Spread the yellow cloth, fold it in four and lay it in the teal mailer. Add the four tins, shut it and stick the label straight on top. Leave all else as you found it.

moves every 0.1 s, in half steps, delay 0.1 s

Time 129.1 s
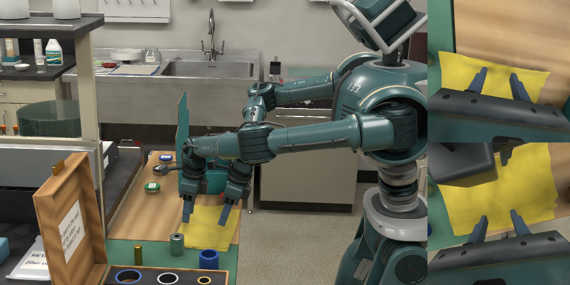C519 R506683606470595505515500599050e537608674 L479682611487599502516500599049e524604549

R499516498 L500516500
hold
hold
hold
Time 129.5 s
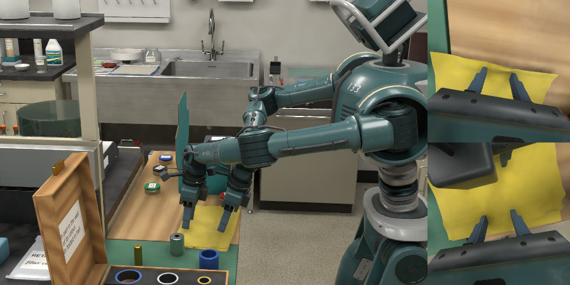C519 R506687606470595505516500599050e537610674 L479686611486599502516500599049e524606550

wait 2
R500504500 L500504500
R498504501 L498506501
R498506501 L498506501
L500508500
hold
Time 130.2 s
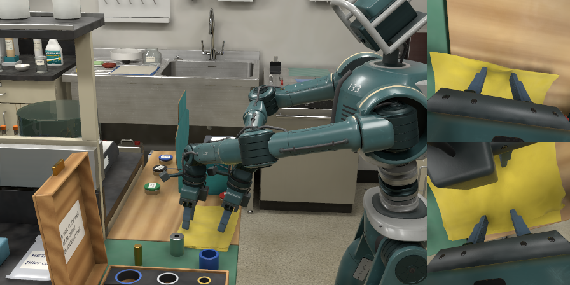C519 R506687606470595505516500599050e537610673 L479686611486599502516500599049e525606550

R498508501500500500490 L500508500500500500490
R500508500500500500490 L498508501500500500490
R501508502500500500490 L498508501500500500490
R500508500499500498490
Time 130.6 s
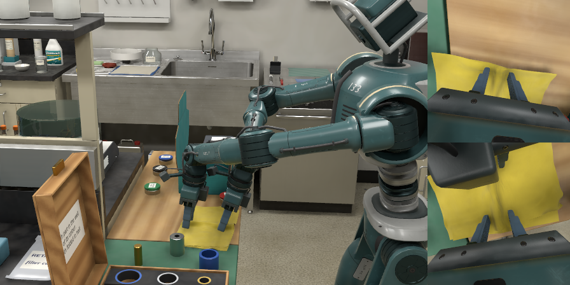C519 R506687606469595506516499599040e537610673 L479686611486599502516500599035e524606550

R498508501499500498490 L499508498502500499490
R500508500500500500492
R501508502500500500490 L498508501499500498490
R501510502499500498492
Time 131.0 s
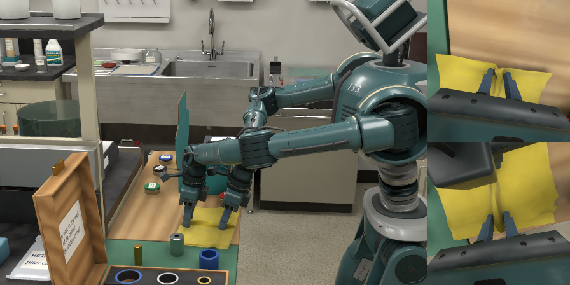C519 R506687606469595506516499599019e537611673 L479686610486599503516499599021e524606549

R501508502499500498491 L502508499500500500491
L499510498
R501510502500500500495 L497508499
R501510502500500500495 L499508498
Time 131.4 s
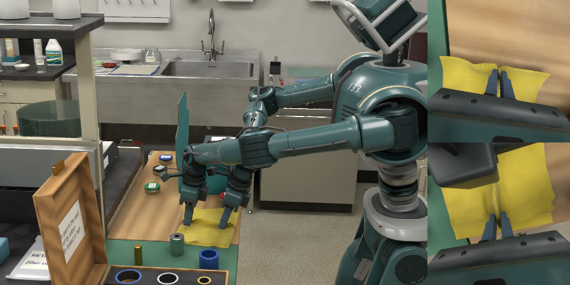C519 R506687606469595505516500599009e537611673 L479686611486599503516499599007e525606550

hold
R501510504501500497500
L497510499
hold
R499508504 L499508498
hold
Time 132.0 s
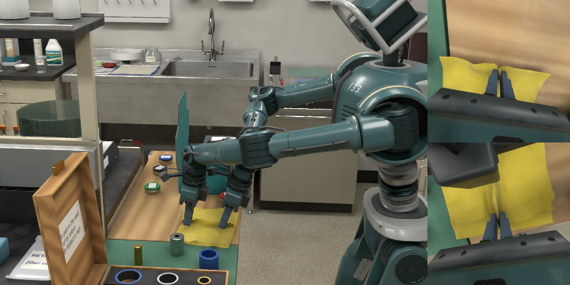C519 R506687606469595505516500599008e537611674 L479686611486599503516499599007e525606550

hold
hold
R501482502501502497500 L499480498499502498500
R501454502 L499452498
R498432501499500498500 L497432499497500499495
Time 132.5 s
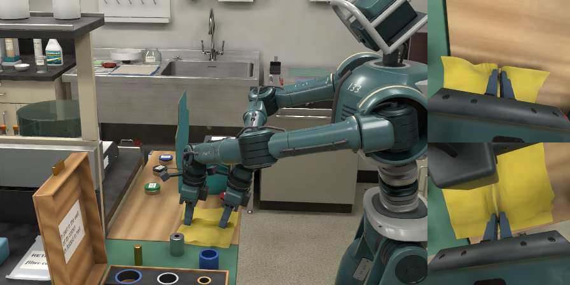C519 R506686606470595505516500599006e537610674 L479685611487599503516499599006e524606549

R501428504499498496500 L499426496497498497500
R502428506499494496500e496458514 L499426496499492496500
R502428506501486497500e498452520 L500428494501486496500
R507430510501476497500 L508430487500476494500e496458487
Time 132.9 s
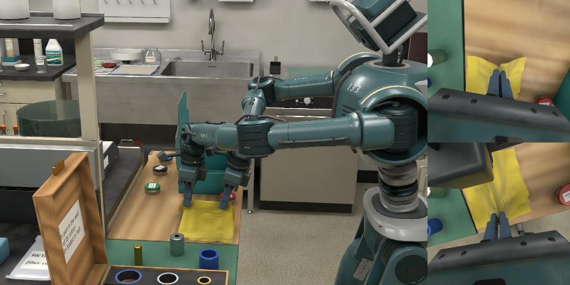C519 R506670607472596504514500599006e536602677 L479669610489599501514500599003e523597547

R517434514501464496500 L519434481500464492500e497458478
R524442518500454494500e507476521 L533442477501454489500e500466466
R531450520502446493500e516474545 L544450472503446489500e500472460
R536454522504436492500e519470547 L551456469503440489500e505476448
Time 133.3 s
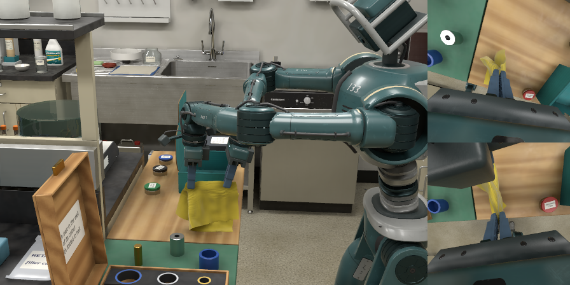C519 R509656610475597498488499599006e538593684 L483654606494600500488499599003e523589541

R537458524507432496490e519470540 L558460469505438490500e506476446
R536464520508434500500e518474532 L563466472507436496500
R530466516509438501500 L568464475510436499500e514476437
R527468513512440505500e510482520 L573466477511436503500
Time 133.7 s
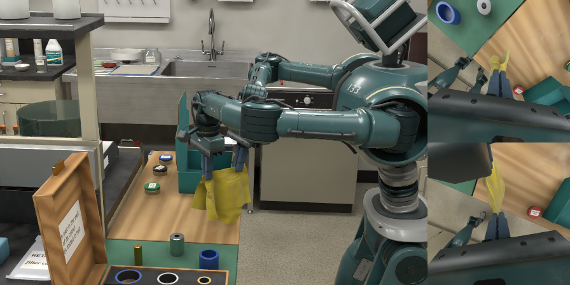C519 R517646615481598491442496581002e542587694 L495645600499600503444497583002e524584529

R524470511511440507500e510482513 L574466481513436507500
R524474511513438508500e510482512 L574472481513436508500
R522468510514438510500 L571468480513436508500
R522468510512440511500 L567468481513438508500
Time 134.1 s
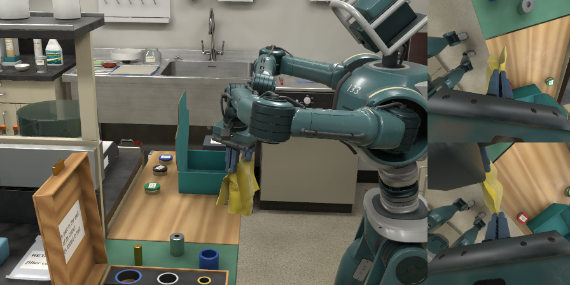C519 R523639618481598491412487546003e545582697 L512638595491599511412487546002e529578515

R520474511511446509500 L562474483513444507500
R511486507508468504500 L536484489508466504500
R503498503503490501500
R499502503
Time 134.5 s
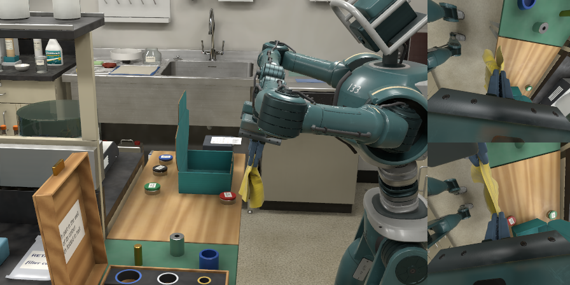C519 R527633619479597490403480509003e547579700 L524632592480597514403479509002e532573509

hold
L499500498
hold
hold
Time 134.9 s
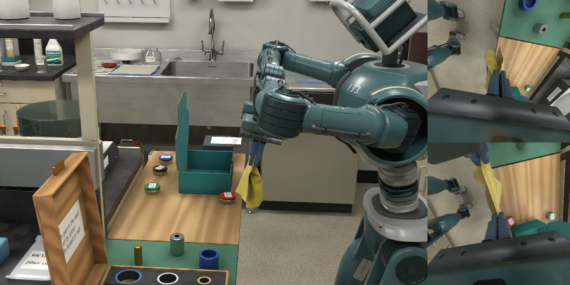C519 R527633619479597489403479509003e547579700 L524632592481597514403479509002e532573509

hold
hold
hold
hold
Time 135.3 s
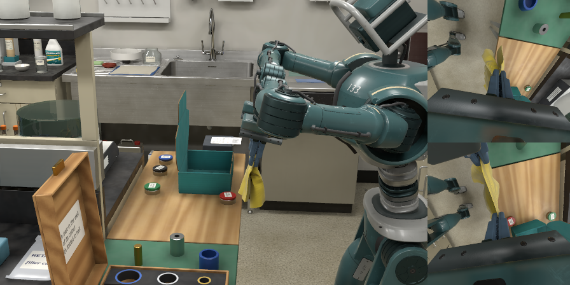C519 R527633619479597489403479509003e547579700 L524632592481597514403479509002e532573509

hold
hold
hold
hold
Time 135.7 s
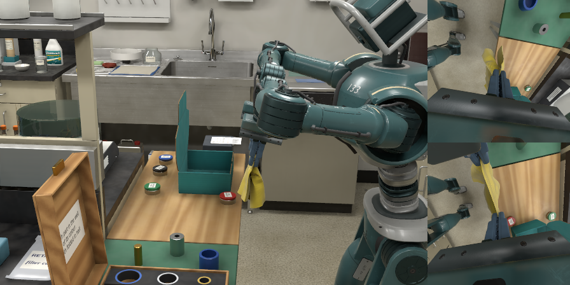C519 R527633619479597489403479509003e547579700 L524632592481597514403479509002e532573509

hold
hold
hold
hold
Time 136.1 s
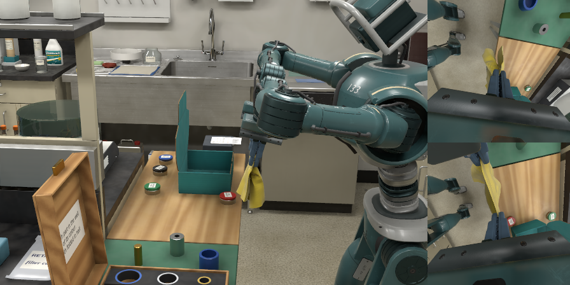C519 R527633619479597489403479509003e547579700 L524632592481597514403479509002e532573509

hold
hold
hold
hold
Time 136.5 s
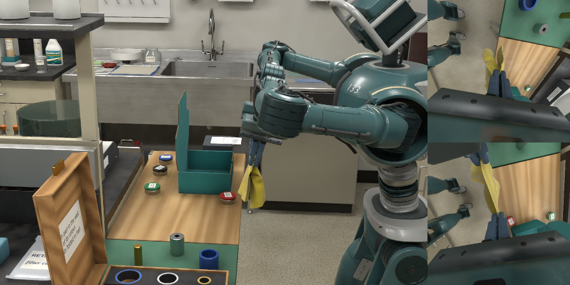C519 R527633619479597489403479509003e547579700 L524632592481597514403479509002e532573509

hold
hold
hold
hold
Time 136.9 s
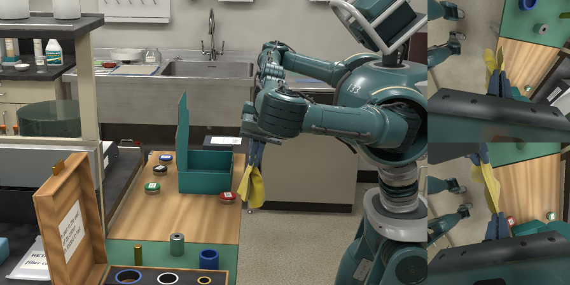C519 R527633619479597489403479509003e547579700 L524632592481597514403479509002e532573509

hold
R499504503 L497504499500500500517
R499508503 L497506497500500500527
R497506499499500498500 L498494492
R497496499499500498500 L497480484499498498517
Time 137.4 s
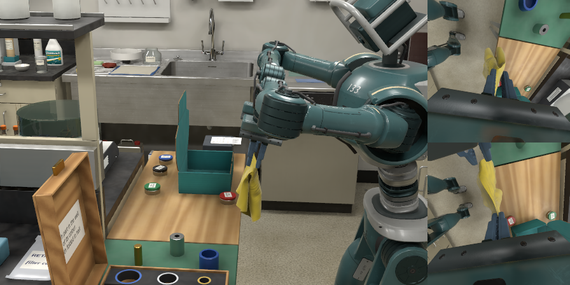C519 R527634619479597490403479509003e547580700 L524633592481597514403479509017e533574509

R488470502504510501500 L498478467501486491500
R476442505507522502500 L498484453505474484500
R466426504507530502500 L498488446509464481500
R455424504505536503500e497448471 L497492451511458482500e537506444
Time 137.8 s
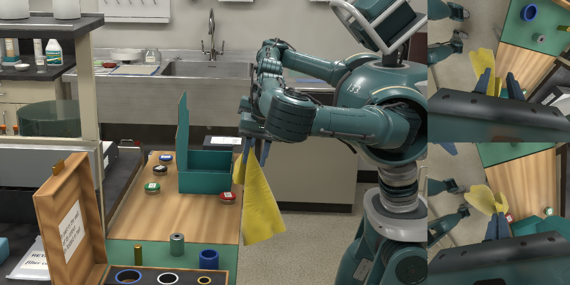C519 R524628620478597494404479516003e546576698 L524629585485598515401486498034e537574502

R442432501501542502500 L493500464515454489500
R430444497495546504500 L492510480518450498500
R420456493491550505500 L489518493519448507500
R415466491487552504500 L488522502520448511500
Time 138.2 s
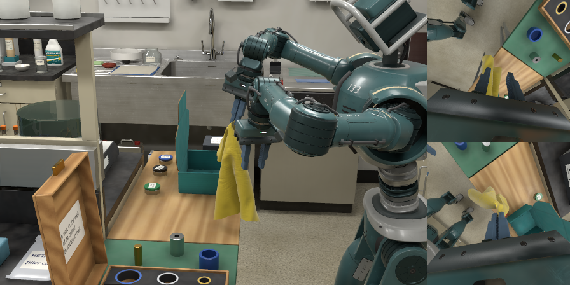C519 R511613620476597502414477545003e545567691 L523629577487597522407496463034e544577491

R415478489487552504500 L490524507521448514500
R414490487486554502500 L488526510520448517500
R416502486484556503500e483498453 L488530514520450517500
R418512486484558501500 L488534521521450519500
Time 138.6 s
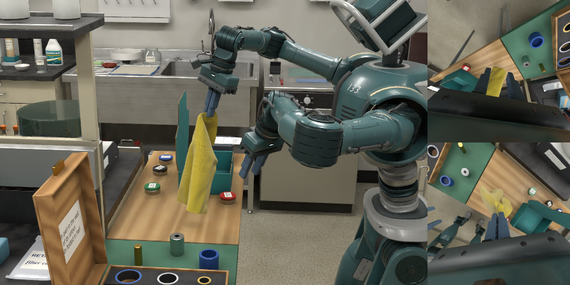C519 R492607617475597503439482577002e541566681 L520634578467590527430495429034e546581488

R422518485485558498500 L488536529517454520500
R430526484486556496500 L490538535513460521500e446534567
R454538487487548493500 L491538538511466522500e443536579
R484548490491538490500 L492536540508472520500
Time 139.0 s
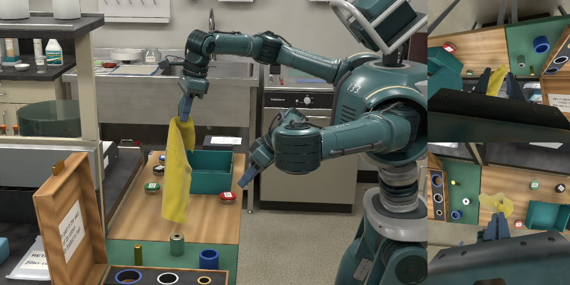C519 R476611614478597503479492597002e537568668 L518642584445581522458497409034e537587498

R506550492494528487500 L494536542506474519500
R517548493496520487500 L496536541506474519500
R521548493496518487500 L494536542506474519500
R520544496496516487500 L495536539506476519500e484552591
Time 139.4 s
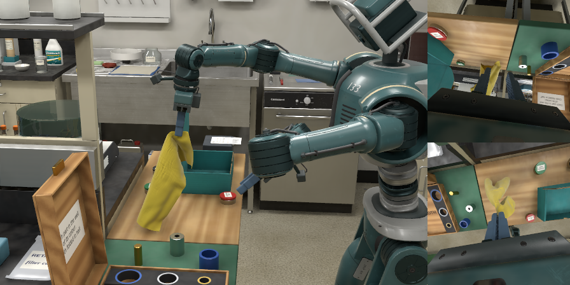C519 R475621612487599502502498600002e535574664 L516651593430570513479497402034e528598517

R512526498497510490500 L495536539504476520500e490548589
R504508499 L497534537503476518500e496544581
L499520523504486511500e502530547
hold
